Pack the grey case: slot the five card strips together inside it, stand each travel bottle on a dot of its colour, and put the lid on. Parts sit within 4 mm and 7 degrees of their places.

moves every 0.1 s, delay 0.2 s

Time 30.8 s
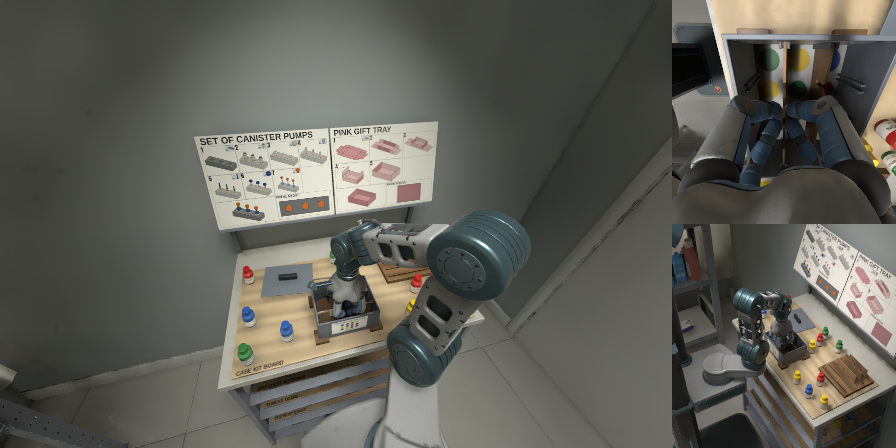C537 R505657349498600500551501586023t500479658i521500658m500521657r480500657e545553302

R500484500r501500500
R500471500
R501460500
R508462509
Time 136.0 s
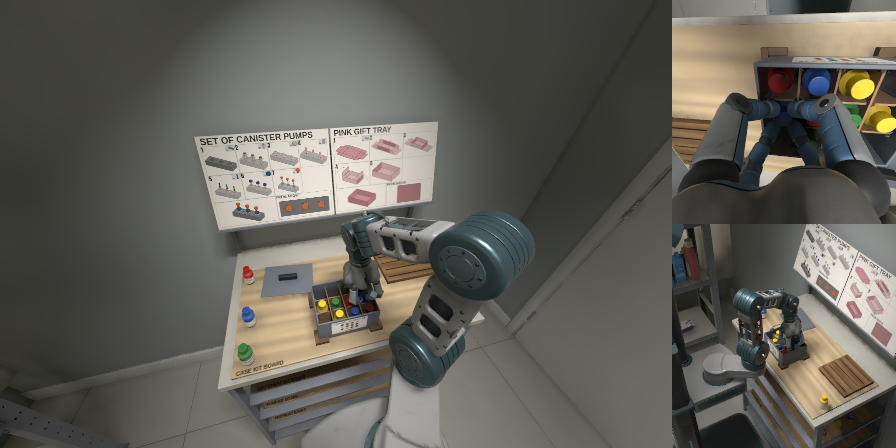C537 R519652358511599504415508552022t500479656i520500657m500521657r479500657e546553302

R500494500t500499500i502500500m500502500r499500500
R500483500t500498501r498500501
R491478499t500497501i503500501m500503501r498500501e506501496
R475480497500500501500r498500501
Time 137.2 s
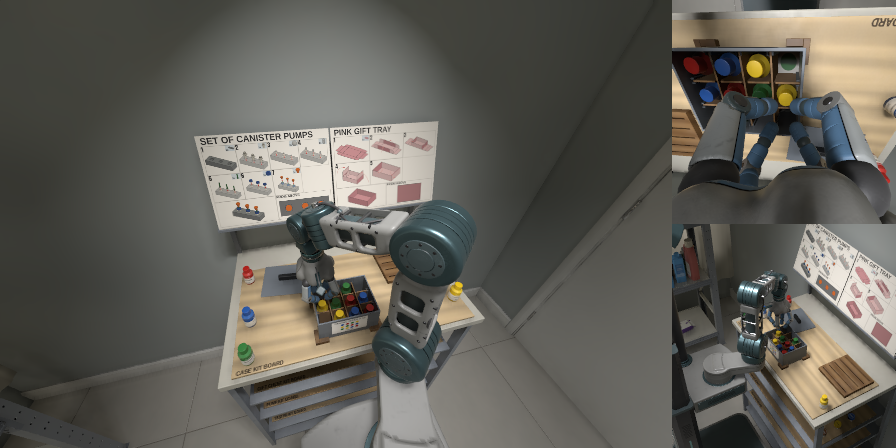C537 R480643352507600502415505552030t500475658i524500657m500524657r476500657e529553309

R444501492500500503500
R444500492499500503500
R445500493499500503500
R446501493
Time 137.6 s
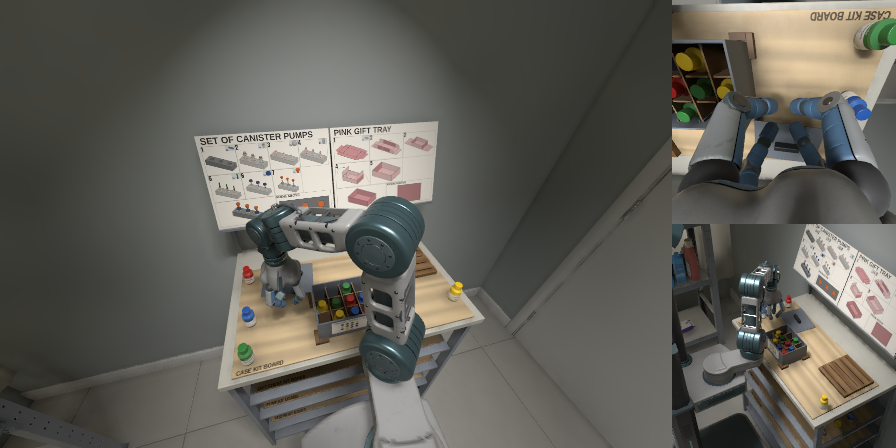C537 R459643349505600501414503552030t500475658i524500657m500524657r475500657e517554313

R451501493500499503500
R459501494
R470500496500500502500
R481500497
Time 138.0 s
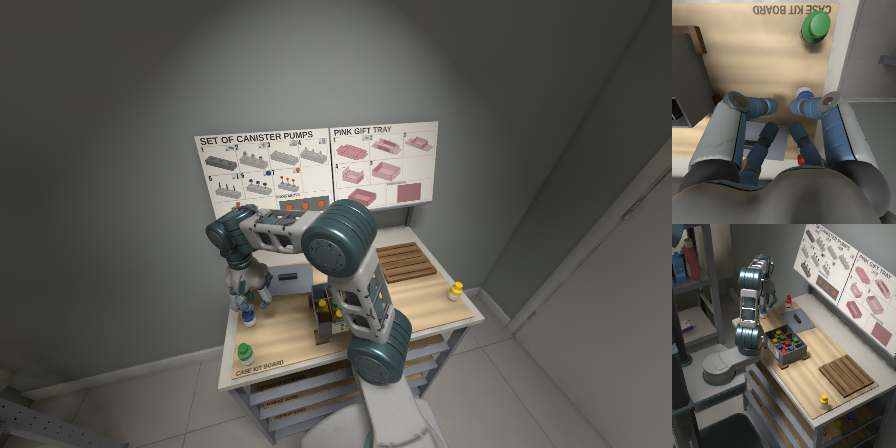C537 R436644345502600500414501551030t500475658i524500657m500524657r475500657e497558316

R490500498
R497500500500500501500
hold
hold
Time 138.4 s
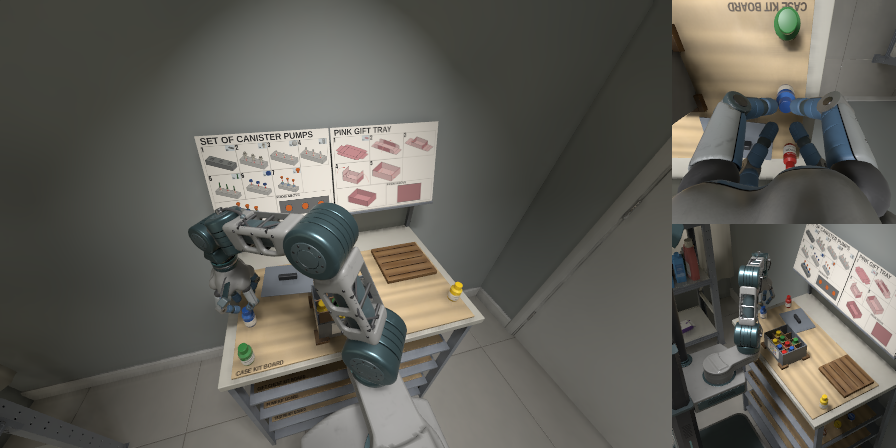C537 R430644345501600500414501551030t500475658i524500657m500524657r475500657e493559316

hold
hold
R499507501
R499514502
R499519502
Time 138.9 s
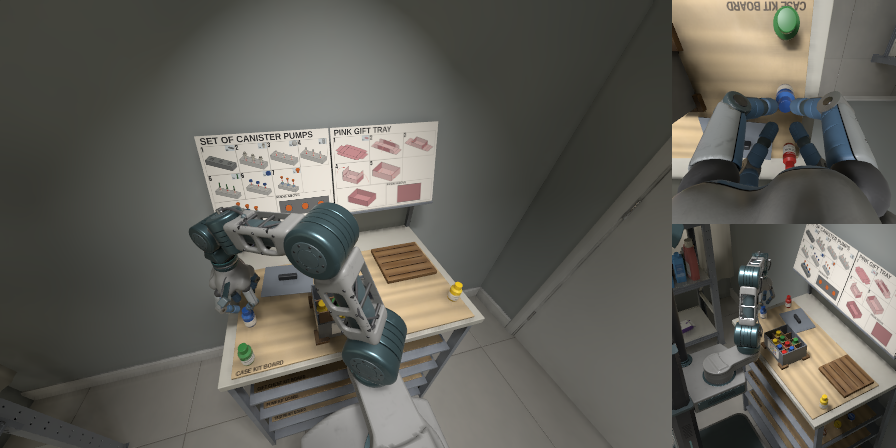C537 R430644345500600500414500551030t500475658i524500657m500524657r475500657e493559316

R500520501
R500516500
R500510500
hold
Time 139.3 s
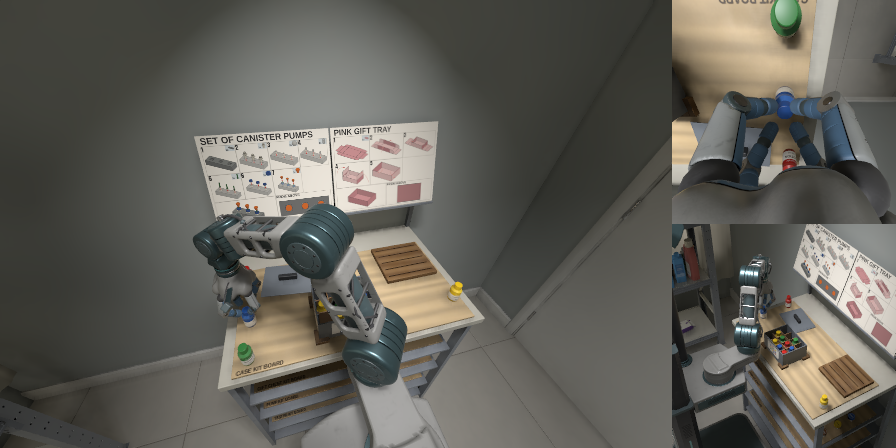C537 R429652345500600500414500551030t500475658i524500657m500524657r475500657e490561317

R500501500
hold
hold
Rt500505500i495500500m500495500r505500500
hold
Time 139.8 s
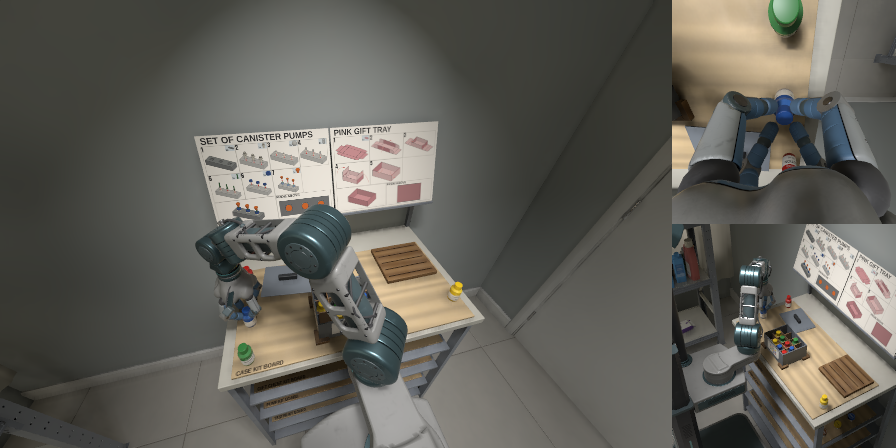C537 R429654345500600500414500551030t500476658i524500657m500524657r476500657e490561317

Rt500502500i498500500m500498500r502500500
Rt500508496i489500495m500489495r511500495
Rt500510495i486500493m500486493r514500493
Rt500508497i488500495m500488495r511500495
R500494500t500510496i485500493m500485493r515500493
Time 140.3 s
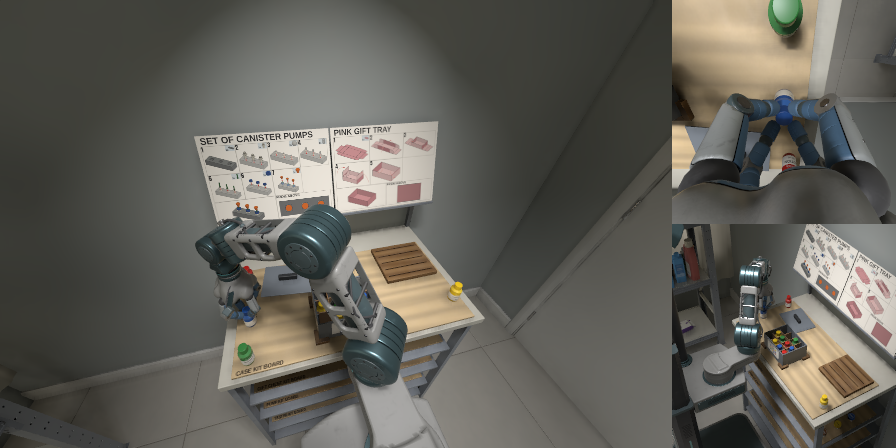C537 R429653345500600500414500551020t500481657i519500657m500519657r481500657e490561317

R500485500t500511495i483500491m500483491r517500492
R501472500r516500492
R501459500t500510495i484500492m500484492r515500492
R505452502r516500492
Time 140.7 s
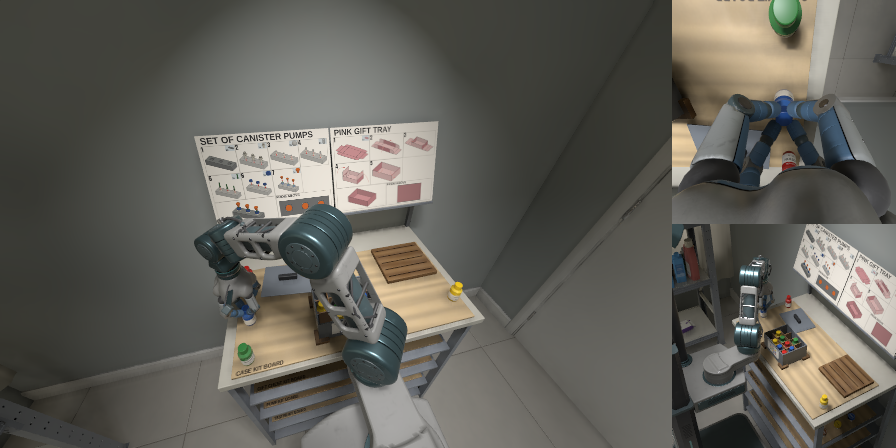C537 R429649345500600500414500551018t500482657i519500657m500519657r482500656e492560316

R514453504t500511495i483500491m500483491r517500491
R528464508
R541479512
R549492513
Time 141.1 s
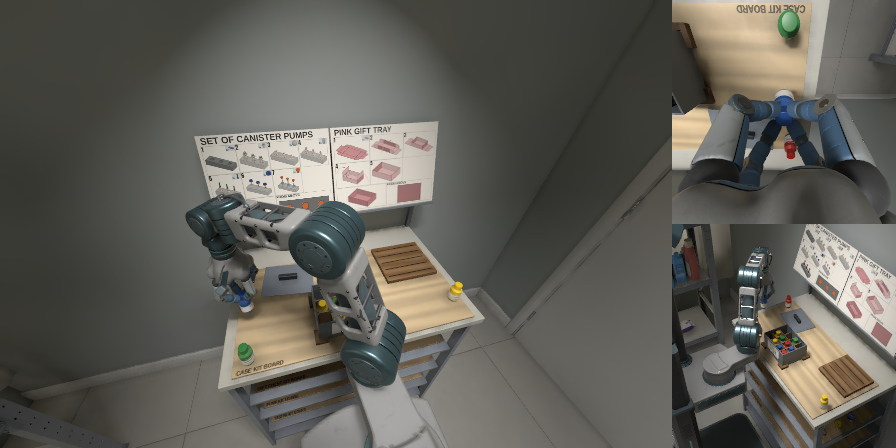C537 R434630347500600500414500551018t500482657i519500657m500519657r482500656e500556314

R551500514t500510495i484500492m500484492r516500492e540495499
R551502514
R551503515
R550503514
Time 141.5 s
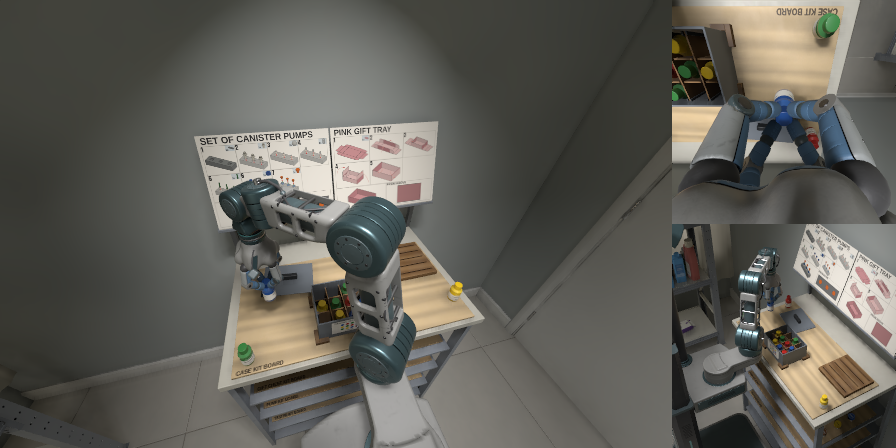C537 R454627352500600500414500551018t500482657i519500657m500519657r482500656e516554313

R549502513
R544501512
R535501510
R525501507
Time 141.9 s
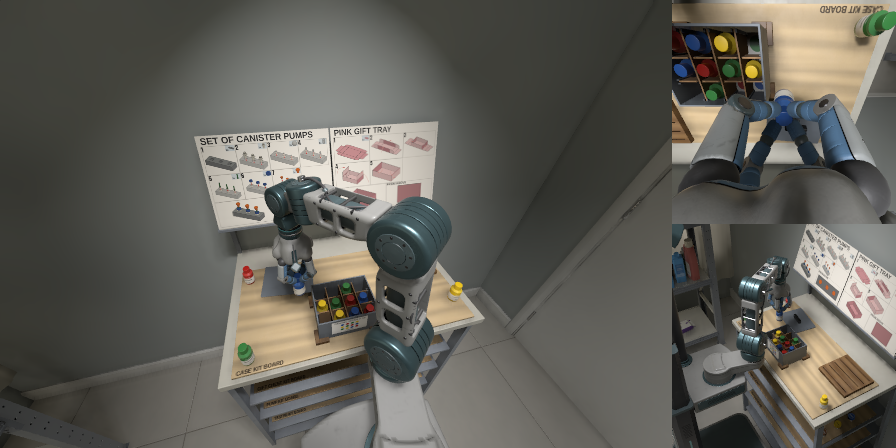C537 R475628358500600500414500551018t500482657i519500657m500519657r482500656e529553310

R516501505
R509500503
hold
R501500500
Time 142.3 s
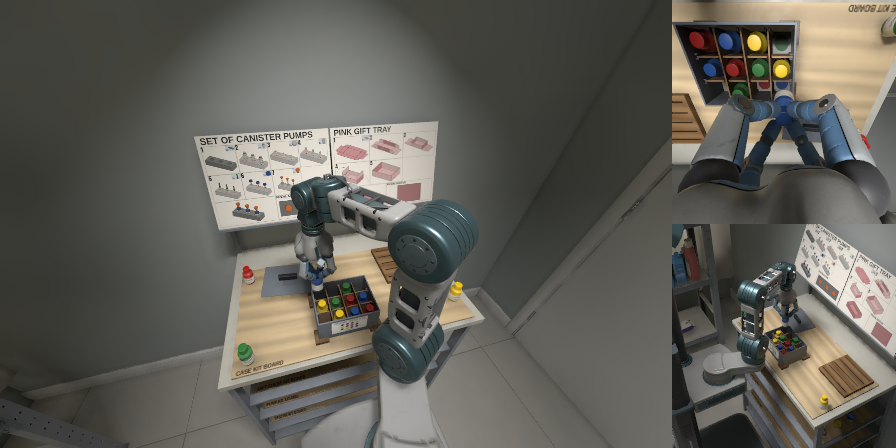C537 R484629361500600500414500551018t500482657i519500657m500519657r482500656e533553309

hold
hold
R499509500
R499519499500500501500
R501526499501500502500
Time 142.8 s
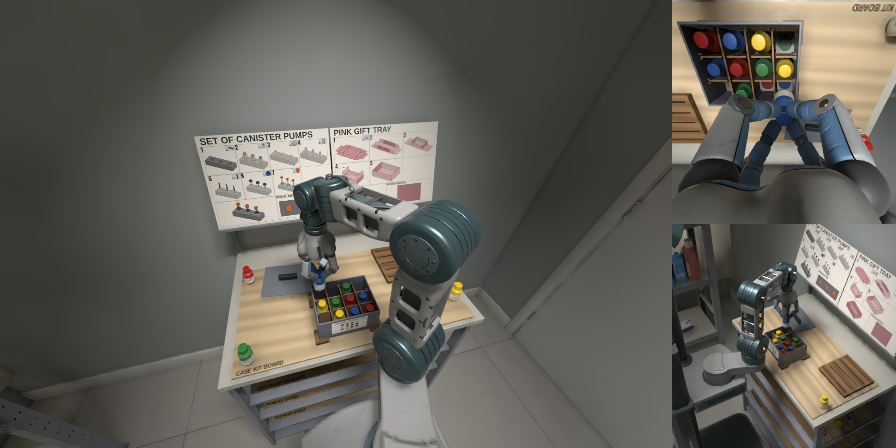C537 R485629361500600500414500551018t500482657i519500657m500519657r482500656e533553309

R503528499502500504500
R505527497505500507500
R506524496507500510500
R506519496506500510500
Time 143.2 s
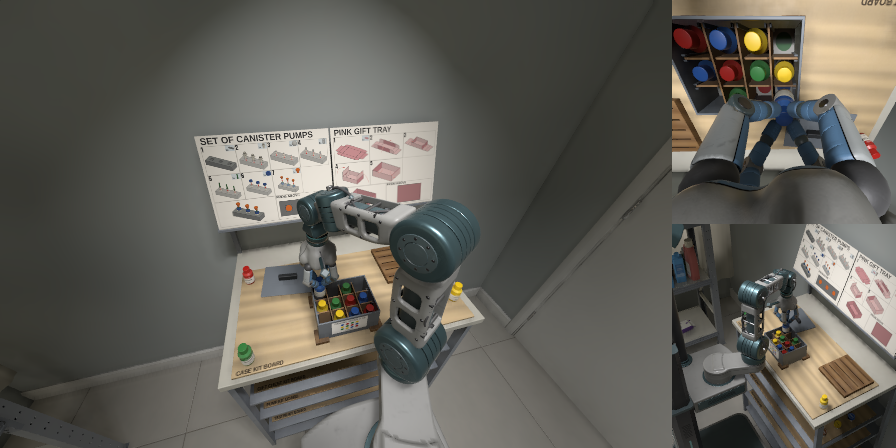C537 R485641361496600502414496551018t500482657i519500657m500519657r482500656e535553309

R505516497504500508500
R502514499
R501510499
R500506500
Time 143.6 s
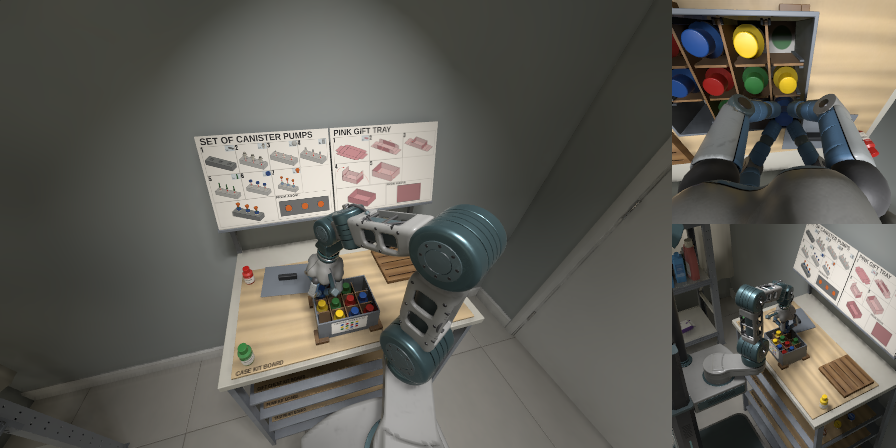C537 R487649360484598510416481550018t500482657i519500657m500519657r482500656e540553305

hold
hold
hold
Rt500505498i492500496m500492496r508500496
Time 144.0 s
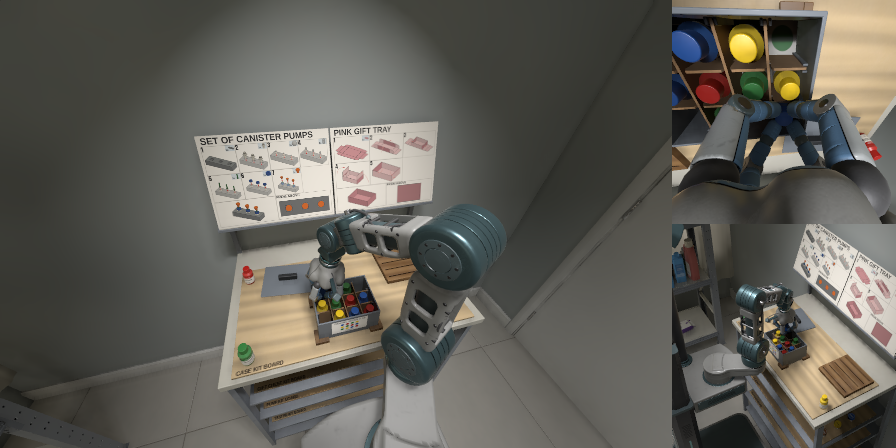C537 R487651360484598510416481550019t500481657i519500657m500519657r481500657e540553306

Rt500501500i501500500m500501500r501500500
Rt500498500i502500500m500502500r498500500
Rt500496500i504500500m500504500r496500500
hold
Ri502500500m500501500
Rm500501500
hold
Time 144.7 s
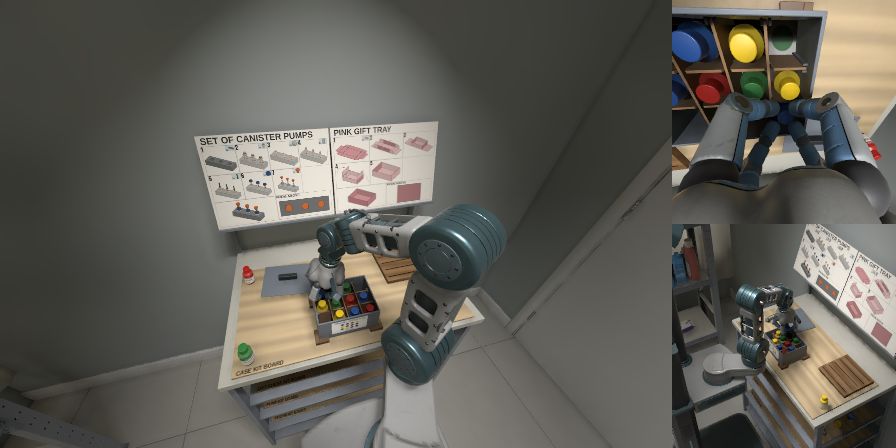C537 R487651360484598510416481550026t500478657i523500657m500523657r478500657e540553306

R500494500
R500483500
R493478494t500499500
R480482483499500498500i501500500m500501500r499500500
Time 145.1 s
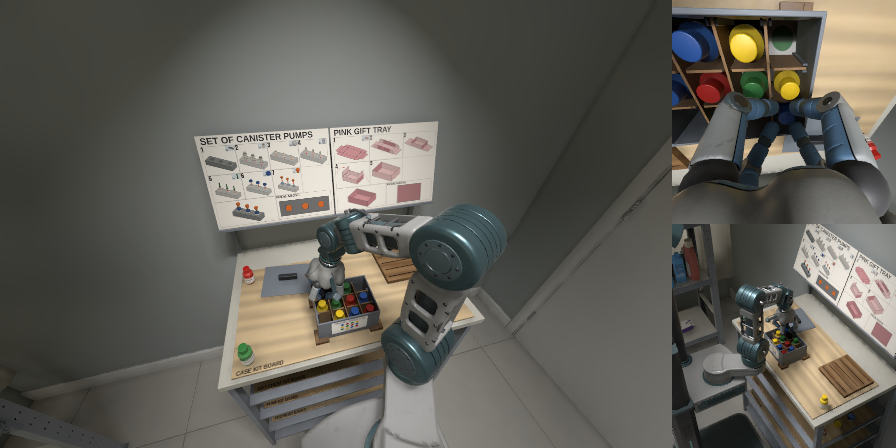C537 R487649360484598510416481550027t500477657i523500657m500523657r477500657e541553305

R467489473498500496500t500499500
R459496467497500496500r498500501
R456500465497500496500t500499501i501500501
R456501464497500496500
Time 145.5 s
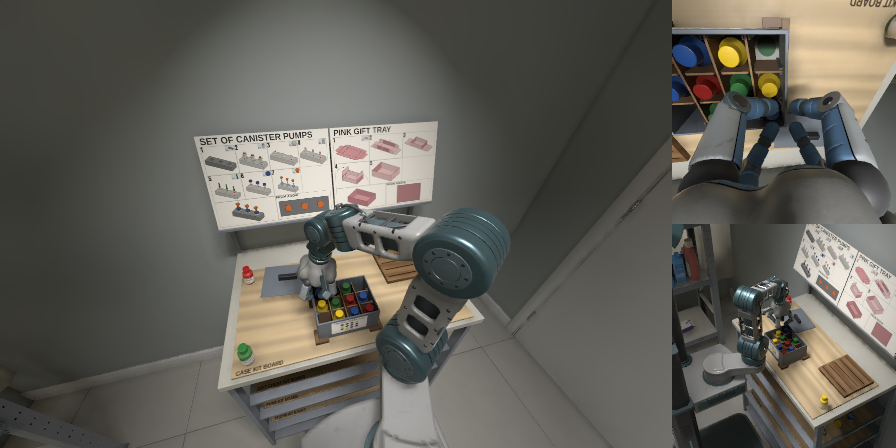C537 R478643352487599508415485551029t500476657i524500657m500524657r476500657e537553304

R455501464498500496500t500499500
R456501464498500496500
R457501465497500496500
R457501466497500497500
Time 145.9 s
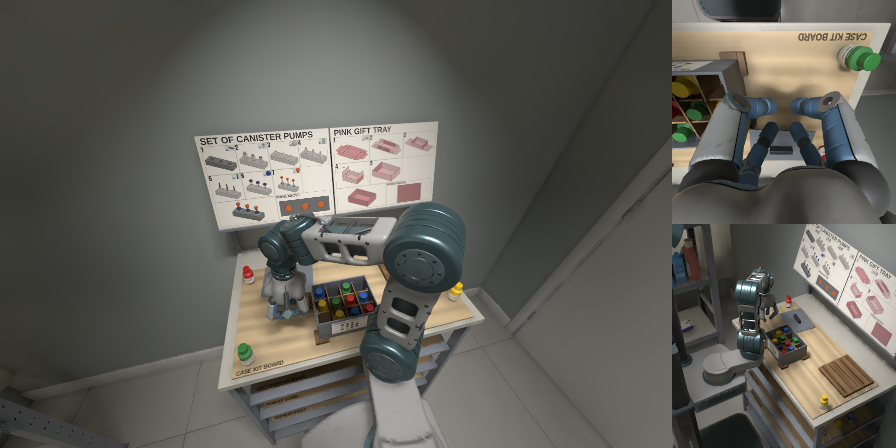C537 R459643336493600505415492551030t500475658i525500658m500524657r475500658e523553306

R461501469498500497500
R468501474498499498500
R477501481498499498500
R485500488
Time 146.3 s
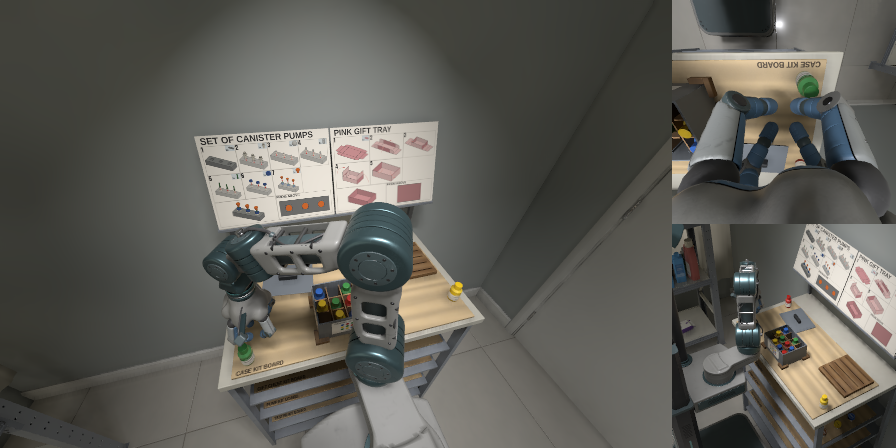C537 R442643322499600502414498552030t500475657i525500658m500524657r475500658e508553306

R492500493
hold
hold
hold
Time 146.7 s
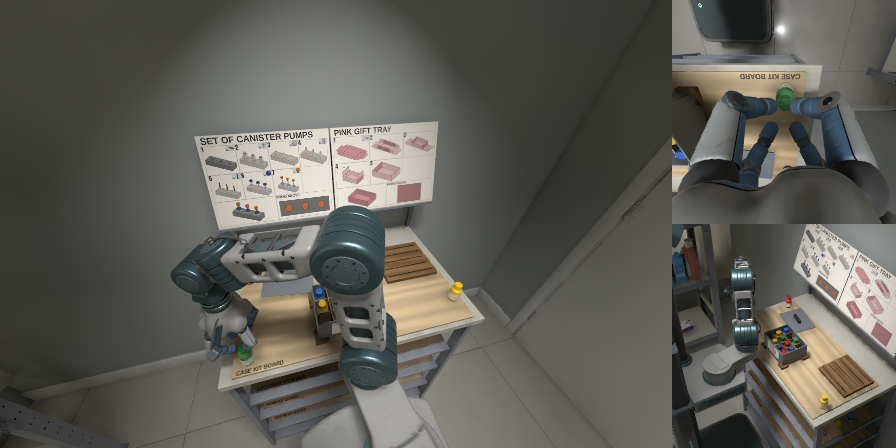C537 R436644317500600500414500551030t500475657i525500658m500524657r475500658e503554305

hold
hold
R500507501
R500515501
R500519501
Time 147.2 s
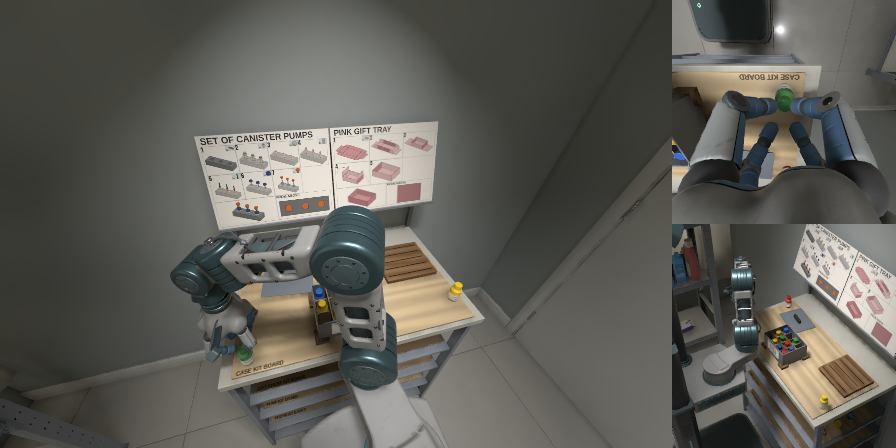C537 R436644317500600500414500551030t500475657i525500658m500524657r475500658e503554305

R500520501
R500516500
R500510500
hold
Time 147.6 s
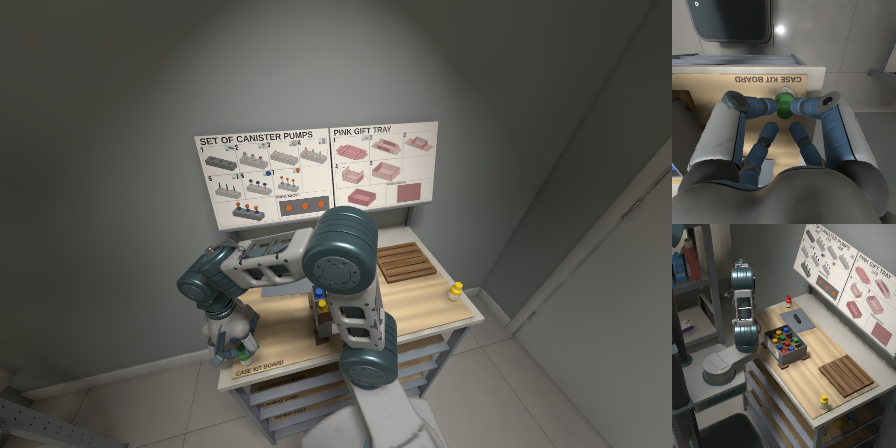C537 R436652318500600500414500551030t500475657i525500658m500524657r475500658e500555306

hold
R500500500
hold
hold
